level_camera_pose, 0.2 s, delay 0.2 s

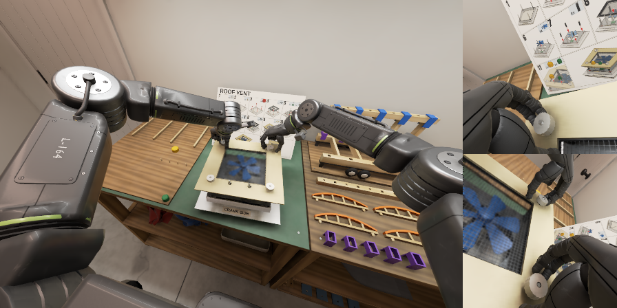R 157 398 469, 0 100 0, -86 0 51, 36, tips 13 14 104, 20 63 105, 5 62 105, -8 34 52, -18 33 47. L -29 397 492, 0 100 0, 38 0 -93, 37, tips 13 -16 105, 20 -67 106, 5 -63 106, -9 -34 55, -18 -32 50. Base. Camera 543, 0 68 74, 100 0 0
R539599367500600500414500551036t500500500i500500500m500500500r500500500l500500500 L493599373500600500538500407037t500500500i500500500m500500500r500500500l500500500 B500500500

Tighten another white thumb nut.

R540604367500600500414500551019t500506500i500497500r500501498l500501498 L494600379500600500538500407033t499500500i500505499m501501500
